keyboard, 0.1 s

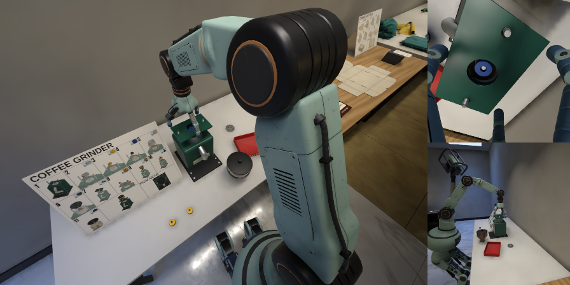R -106 472 453, 0 100 0, -58 0 82, 136, tips 0 -78 146, 65 38 147, -64 37 147. Base. Head -22 53. Camera 1453, 0 80 60, 100 0 0

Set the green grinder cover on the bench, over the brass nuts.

> x9 index -2 -1 0 middle 2 -1 0
